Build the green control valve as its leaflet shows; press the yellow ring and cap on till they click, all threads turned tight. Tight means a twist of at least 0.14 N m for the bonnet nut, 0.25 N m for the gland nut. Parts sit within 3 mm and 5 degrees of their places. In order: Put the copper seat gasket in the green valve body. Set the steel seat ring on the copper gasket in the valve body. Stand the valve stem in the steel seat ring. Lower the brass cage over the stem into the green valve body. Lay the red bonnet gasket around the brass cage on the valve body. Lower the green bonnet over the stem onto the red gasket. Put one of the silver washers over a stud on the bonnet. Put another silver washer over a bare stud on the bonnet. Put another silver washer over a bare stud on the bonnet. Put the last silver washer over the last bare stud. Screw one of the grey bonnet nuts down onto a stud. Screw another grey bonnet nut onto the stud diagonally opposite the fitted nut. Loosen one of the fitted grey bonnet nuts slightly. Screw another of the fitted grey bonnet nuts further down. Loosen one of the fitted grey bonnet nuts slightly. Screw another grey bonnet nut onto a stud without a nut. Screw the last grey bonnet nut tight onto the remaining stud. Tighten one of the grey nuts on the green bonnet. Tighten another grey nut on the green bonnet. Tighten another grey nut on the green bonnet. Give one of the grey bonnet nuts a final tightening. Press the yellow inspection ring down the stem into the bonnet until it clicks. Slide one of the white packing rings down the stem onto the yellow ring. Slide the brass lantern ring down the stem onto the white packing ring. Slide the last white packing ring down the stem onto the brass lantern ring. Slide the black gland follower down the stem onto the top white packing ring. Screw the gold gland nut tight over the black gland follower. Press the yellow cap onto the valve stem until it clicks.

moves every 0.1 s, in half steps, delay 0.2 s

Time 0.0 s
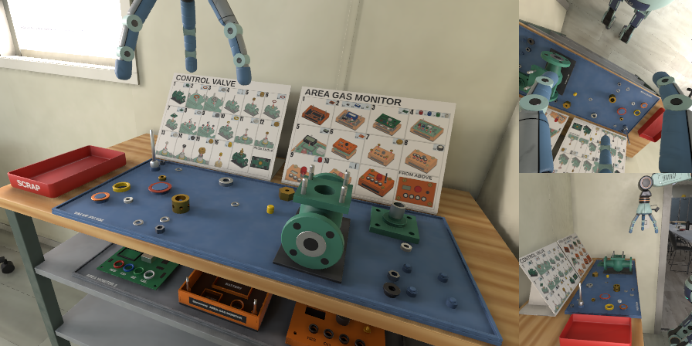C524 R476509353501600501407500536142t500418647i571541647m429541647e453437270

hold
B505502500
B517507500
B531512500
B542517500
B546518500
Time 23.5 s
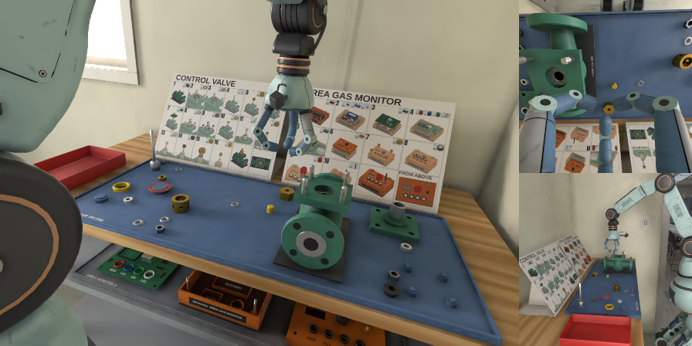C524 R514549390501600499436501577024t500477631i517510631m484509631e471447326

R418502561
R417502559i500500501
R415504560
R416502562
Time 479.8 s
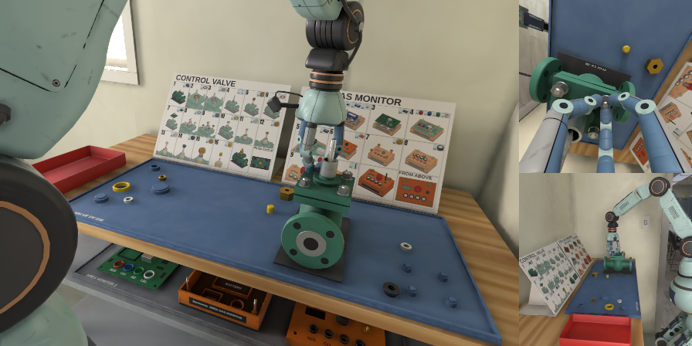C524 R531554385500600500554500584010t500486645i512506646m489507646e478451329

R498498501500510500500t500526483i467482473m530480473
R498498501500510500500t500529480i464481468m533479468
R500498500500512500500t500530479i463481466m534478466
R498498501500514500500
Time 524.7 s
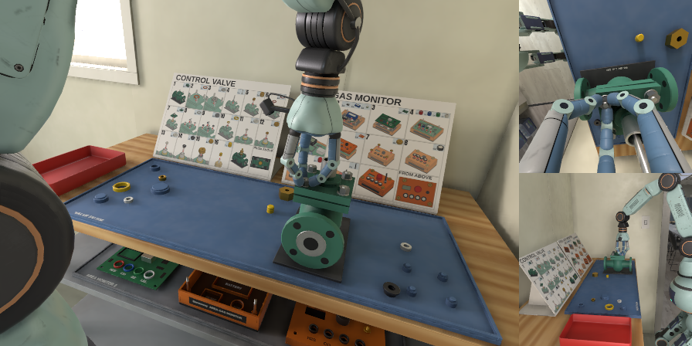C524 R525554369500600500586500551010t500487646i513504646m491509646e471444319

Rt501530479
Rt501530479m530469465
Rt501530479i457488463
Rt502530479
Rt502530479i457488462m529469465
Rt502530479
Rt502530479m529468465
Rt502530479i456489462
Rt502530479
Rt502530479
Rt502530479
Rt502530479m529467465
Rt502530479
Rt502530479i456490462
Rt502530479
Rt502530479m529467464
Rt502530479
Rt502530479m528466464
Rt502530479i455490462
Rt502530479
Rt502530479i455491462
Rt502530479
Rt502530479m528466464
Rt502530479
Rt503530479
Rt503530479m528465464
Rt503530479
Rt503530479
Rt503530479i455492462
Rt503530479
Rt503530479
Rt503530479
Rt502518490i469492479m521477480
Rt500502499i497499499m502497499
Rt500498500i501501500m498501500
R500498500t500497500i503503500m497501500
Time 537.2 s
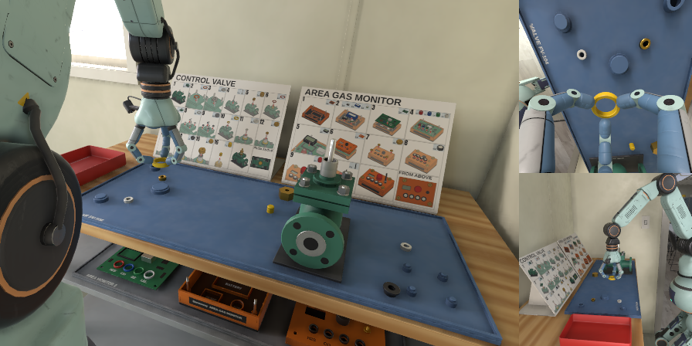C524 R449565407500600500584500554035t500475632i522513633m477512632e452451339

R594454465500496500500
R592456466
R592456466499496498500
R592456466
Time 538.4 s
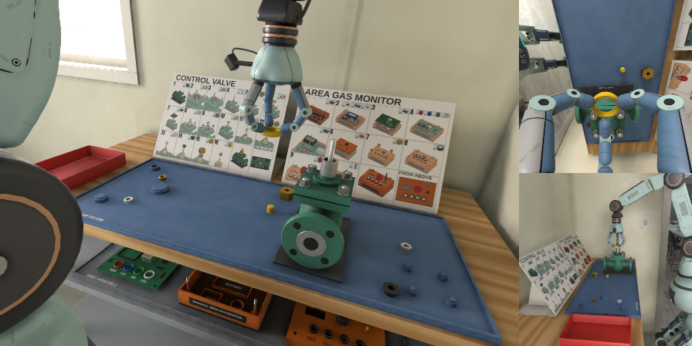C524 R508537384499600501580500560035t500475633i522513633m478513632e464442317

R590478466
R574494474497498499500
R551508482499498498500
R525510491t500504498m507498497
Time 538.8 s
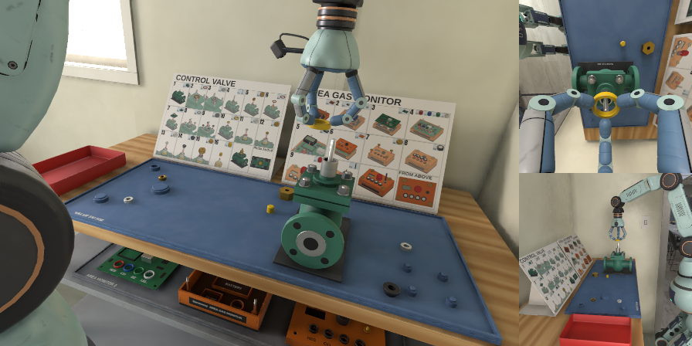C524 R531530376500600501578500562035t500475633i523513633m478513632e470444318

Rt500503498i495496497m506499497
hold
Rt500503499
Rm505498498
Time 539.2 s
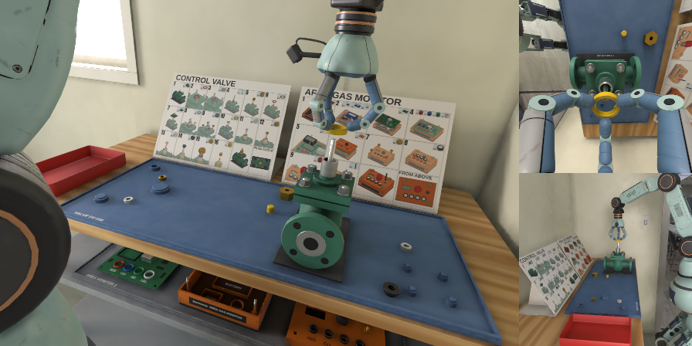C524 R536532374500600501578500563035t500474632i523512633m478513632e473445319

hold
hold
R502520499
R502540499
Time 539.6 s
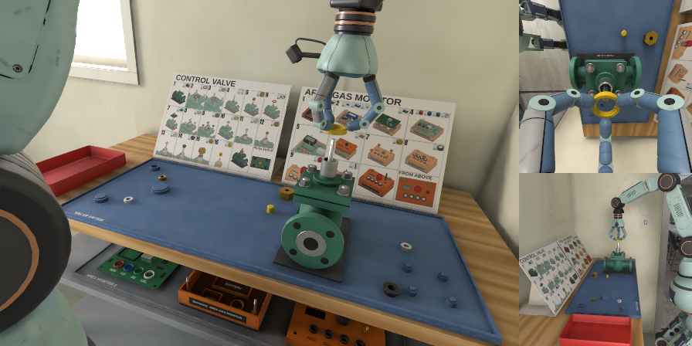C524 R536532374500600500578499563035t500474633i523512633m478513632e473445319

R500548500
R500546500
R500534500
R500524500
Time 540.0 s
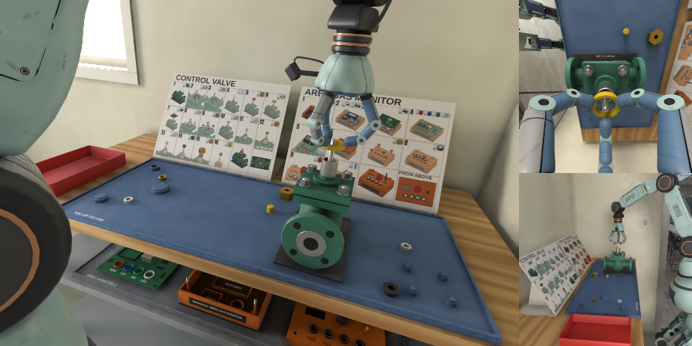C524 R536539374500600500578500563035t500474633i523512633m478513632e474446321

R500518500
R500516500
R500510500
hold
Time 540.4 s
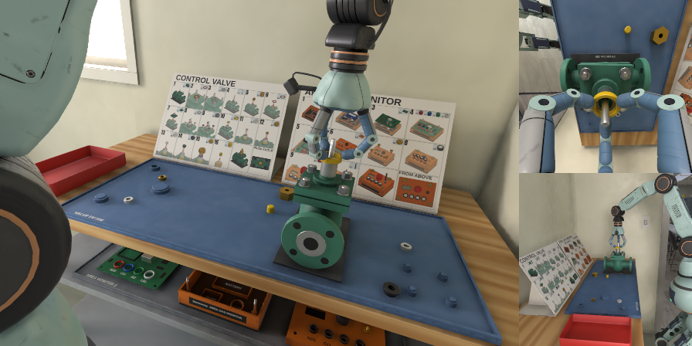C524 R536545374500600500578499563035t500474633i523512633m478513632e476447322

hold
hold
R500514500t500505497i492496495m507496496
R500526500t500507496i490495494m509495495
R500526500
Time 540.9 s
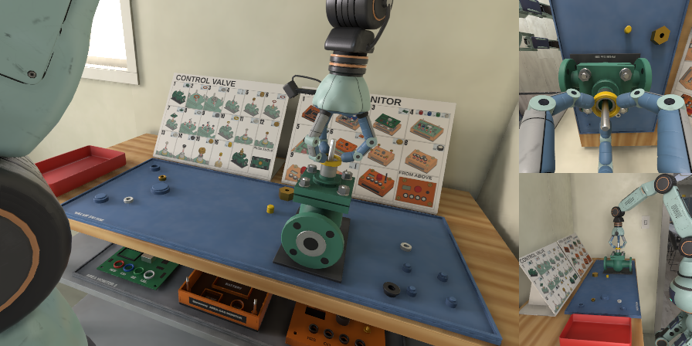C524 R536547374500600501578499563035t500474633i523512633m478513632e476447322

R500520500
R500516500
R500516500
R500516500i490494494
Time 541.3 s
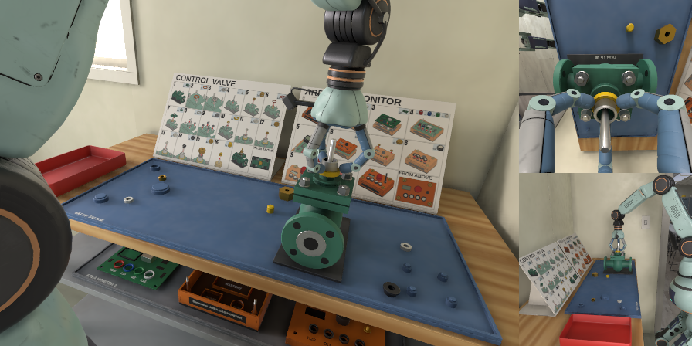C524 R536551374500600500578499563035t500474633i522513632m478512632e478448324

R500514500m511495494
R500518500t500508496i489493493
R500522500t500509496i488493493m513494494
Rt500510496i487492493m514493493
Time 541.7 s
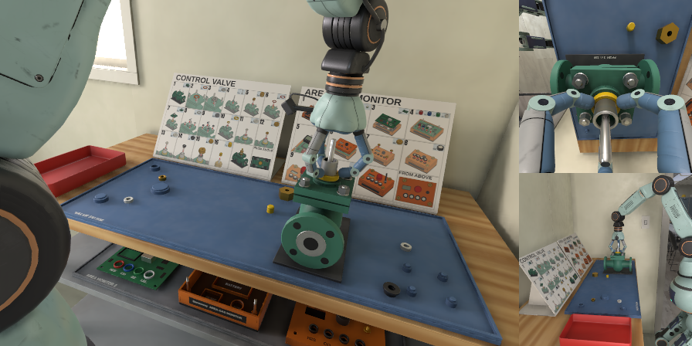C524 R536554374501600501578499563035t500474632i523513632m478512632e479449325

R500518500t500510496i486492493
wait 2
R500506500
R500496500
R500494500
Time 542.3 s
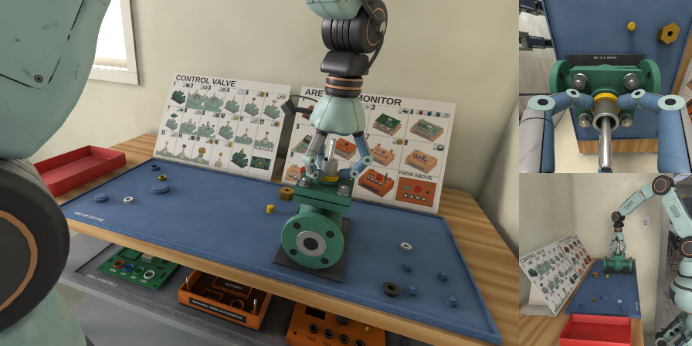C524 R536554374501600501578499563035t500474632i522513631m477513631e479449325

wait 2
Rt500508496i489494494m511494494
Rt500503498i496498498m504498498
Rt500499500i501501500m499501500
Rt500496500i503502500m497502500
Rt500494500i505503500m495503500
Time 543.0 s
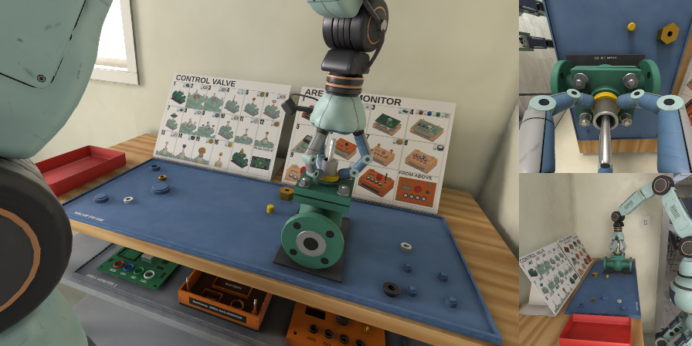C524 R536554374500600500578499563035t500474633i522513633m478512633e478449325

Ri504502500
hold
hold
hold
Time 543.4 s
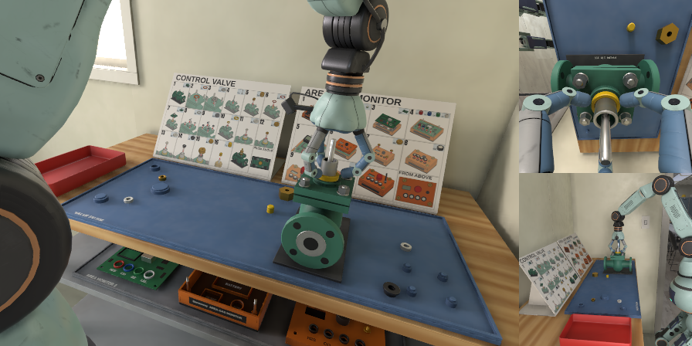C524 R536554374500600501578499563046t500469633i527515633m473515633e478448324

hold
R500486500
R500468500
R500450500
R502436499t500504500i496498500m505498500
R511422500
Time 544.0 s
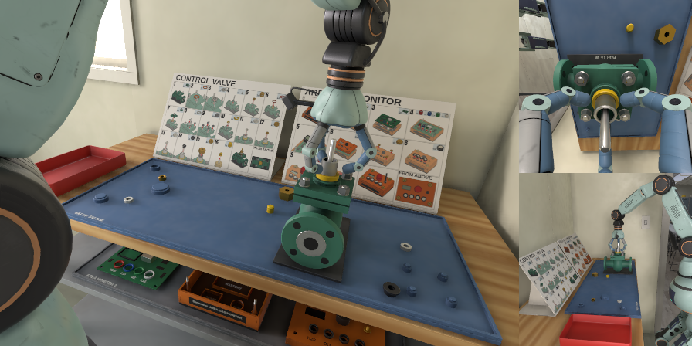C524 R536551374500600501578499563046t500468633i527515633m473515633e477448323

R522424499t500506500i496498500m505498500
R549472496t500506500i496498500m505497500
R576524494t500501499i499499499m502499499
R587552494t500504498i494497497m506496497
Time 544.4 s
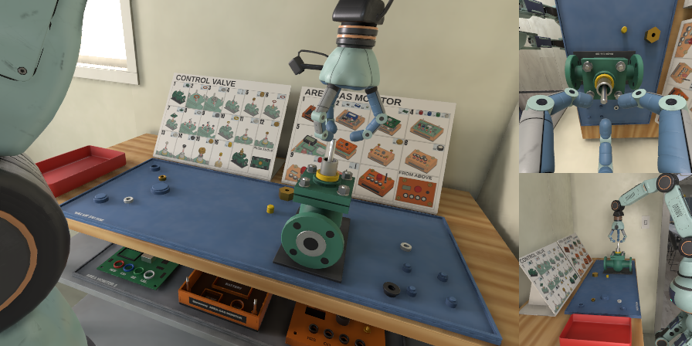C524 R538534374501600501578499563038t500473633i523513633m477514633e475446320

R584560493t500500499i498499499m502499499
R582562492t500504498i494496497m506496497
R578564494t500500501i500500501m501499500
R576570493t500504499i495497498m505497498
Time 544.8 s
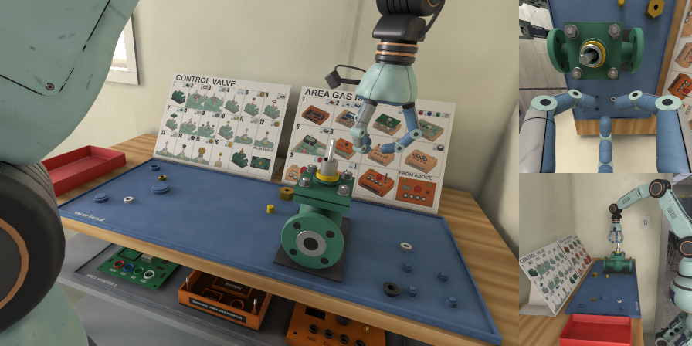C524 R556543372500600500578500563028t500477631i519511631m482511631e488453326

R569574493t500499502i502501503m496502503
R561580495t500499501
R553586496
R540590495
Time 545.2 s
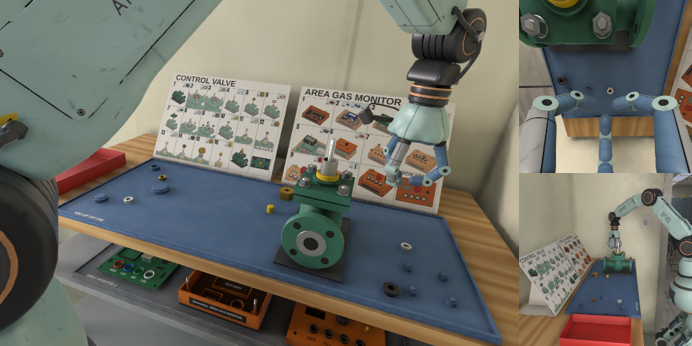C524 R572557371500600500578500563022t500479631i516509630m485509630e502464330

R527588497i501501500
R515570500
R504552500
R500528500
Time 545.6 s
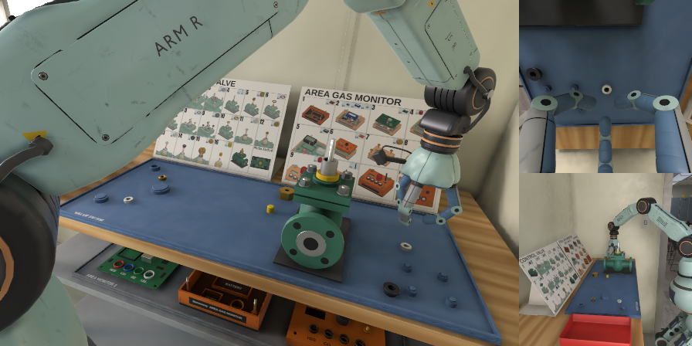C524 R582576370500600500578500563028t500478632i519511633m480511633e512476334

hold
hold
hold
R499518503
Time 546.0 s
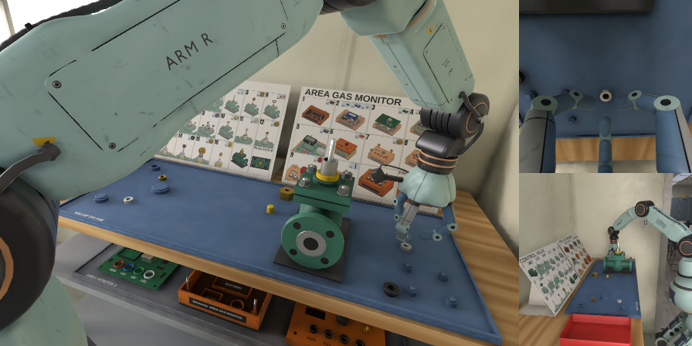C524 R582583370500600500578500563029t500477632i519511633m480511633e515480335

R499536503
R501536502
R500526500
R500514500
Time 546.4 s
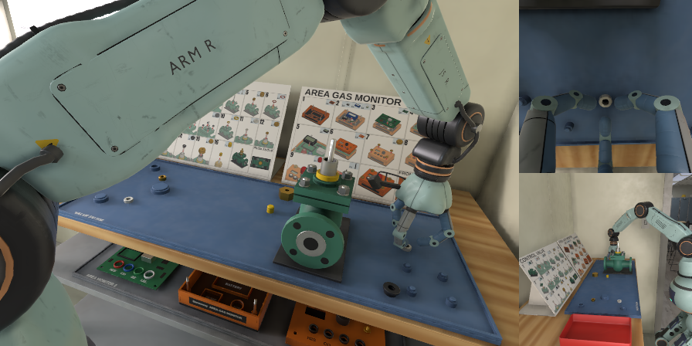C524 R582588370500600500578500563029t500477632i519511633m480511633e515481335

hold
hold
Rt500505500i496497500m505497500
hold
Rt500505500i496497500m505497499
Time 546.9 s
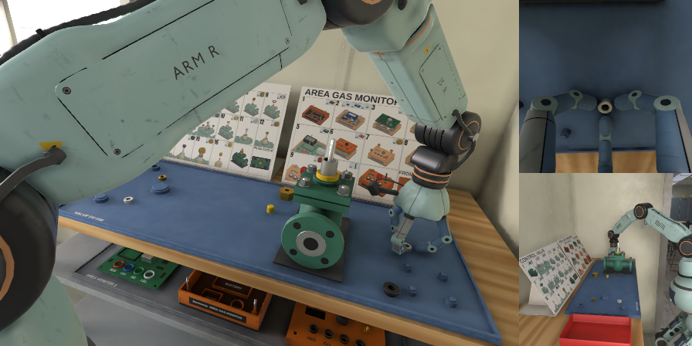C524 R582591370500600500578500563029t500478632i519511633m480511633e516483336

Rt500504500i495498500m505497499
Rt500503500i495498500m505498500
Rt500504500i495498500m504498500
Rt500500499i499499499m501500499
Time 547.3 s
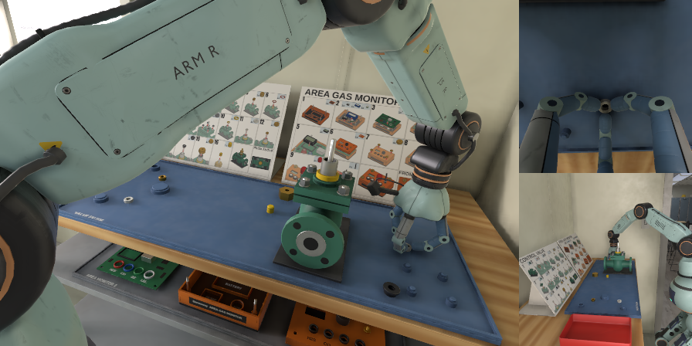C524 R582591370500600500578499563015t500484633i514508633m487507632e516483336

Rt500502498i496497497m504498497
Rt500503497i494496495m506497495
hold
hold
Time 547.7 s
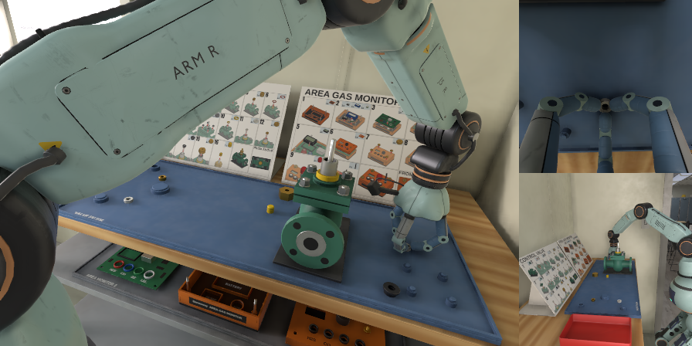C524 R582591370500600500578499563014t500484633i513507633m487507633e516483336

R500490500
R500476500
R500460500
R498444501
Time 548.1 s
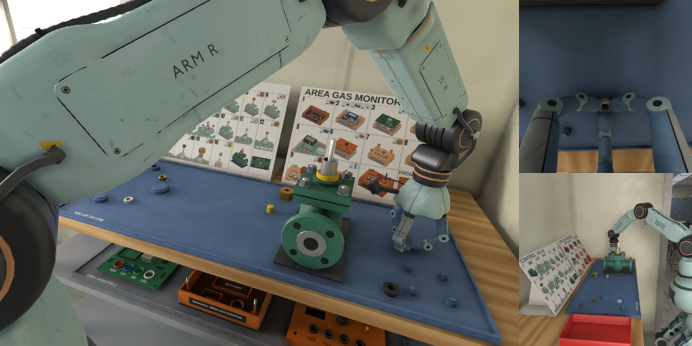C524 R582590370500600500578500563014t500484633i513507633m487507633e516483336

R492426501
R483410501
R470404502
R460408505
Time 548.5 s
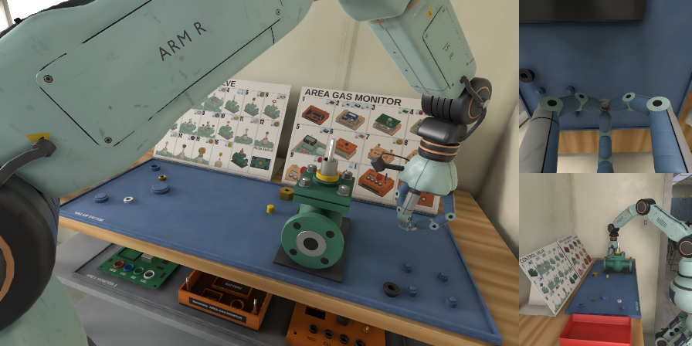C524 R582578371501600501578499563014t500484633i513507633m487507633e512477334

R450414505
R439418505
R430424505
R424432506499500503500
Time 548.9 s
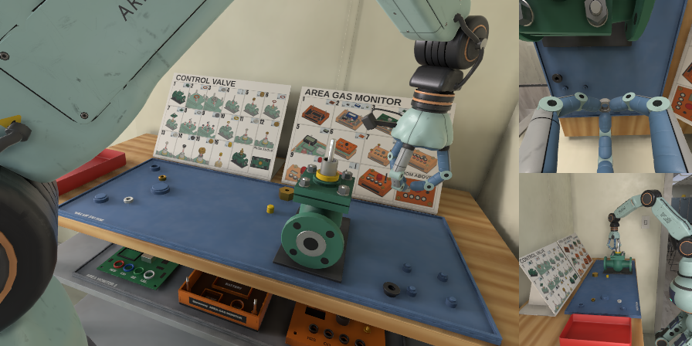C524 R571555371501600501578499563014t500484633i513507633m487507633e502464330

R420438507
R416442509
R416442507
R422446506
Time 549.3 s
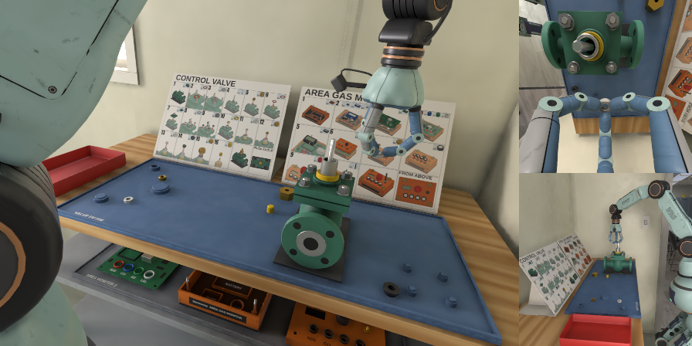C524 R554540373501600500578499563014t500484633i513507633m487507633e488453326

R434456505
R453470503
R477484502
R495494502
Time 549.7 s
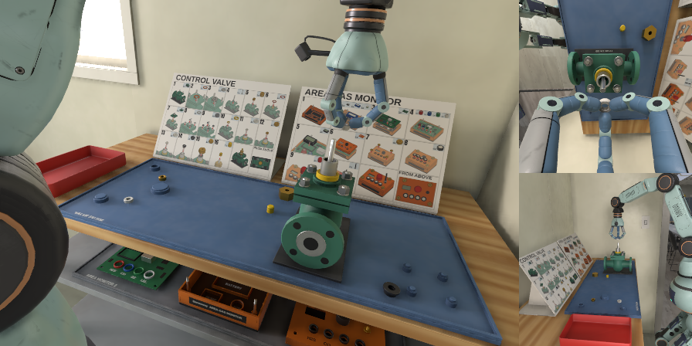C524 R538530374501600500578499563014t500484633i513507633m487507633e475446320

R501500502
hold
hold
hold
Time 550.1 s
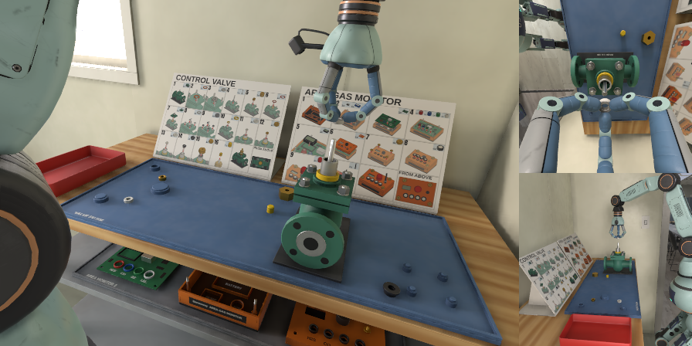C524 R536528374500600500578500563014t500484633i513507633m487507633e473445319

R498516501
R497532499
R500532500
R500522500
R500518500
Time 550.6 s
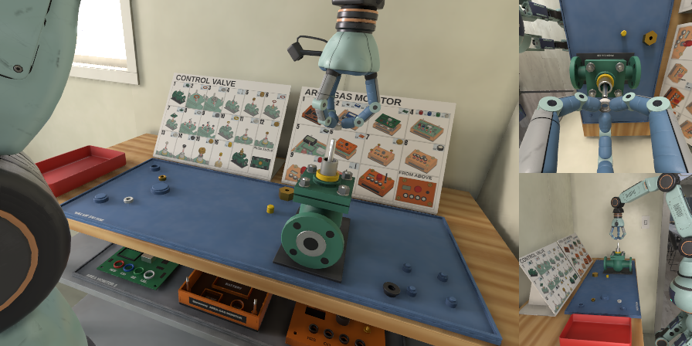C524 R536531374500600500578500563014t500484633i513507633m487507633e473445319

R500516500
R500510500
hold
hold
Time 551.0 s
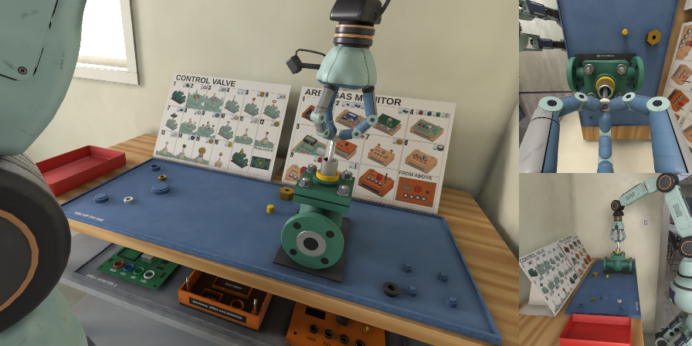C524 R536536374500600500578500563014t500484633i513507633m487507633e474446320

R500518500
R500536500
R500538500
R500528500
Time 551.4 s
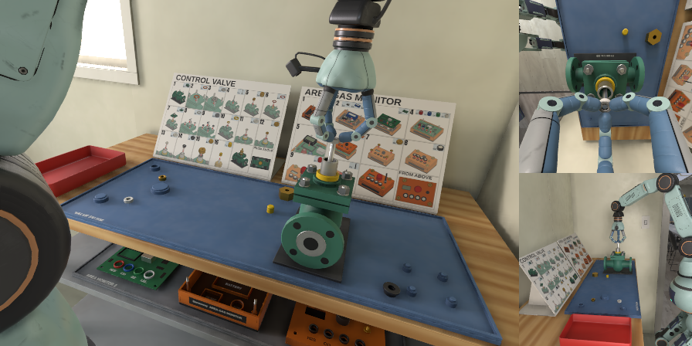C524 R536537374500600500578500563014t500484633i513507633m487507633e475446321

R500522500
R500516500
R500510500
hold
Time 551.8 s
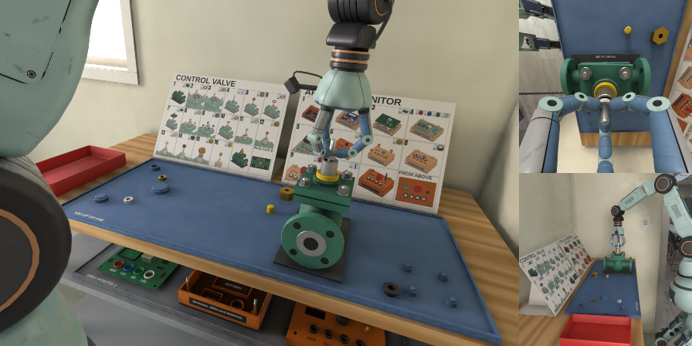C524 R536545374500600500578500563014t500484633i513507633m487507633e476447322

hold
hold
Rt500502499i497498497m503498498
Rt500499500i499500500m501500500
Rt500498500i502501500m498501500
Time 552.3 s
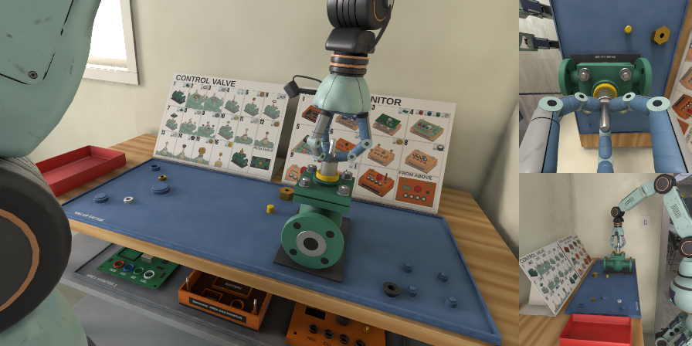C524 R536546374500600500578500563014t500484633i513507633m487507633e477447323

Rt500495500i504502500m496502500
Rt500496500i504503500m496503500
Rt500498500i504502500m496503500
Ri502501500
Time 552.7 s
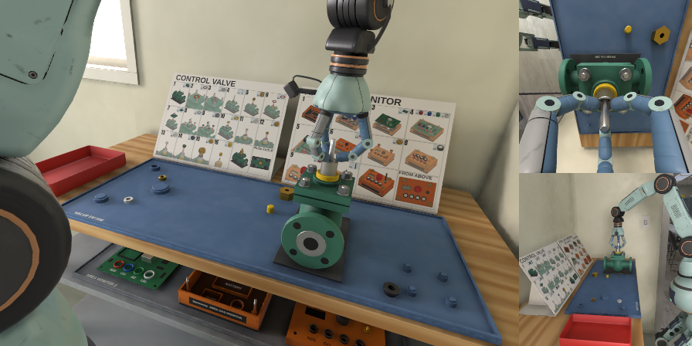C524 R536546374500600500578500563020t500481633i515509633m485508633e477447323

hold
hold
hold
R500486500
R500468500
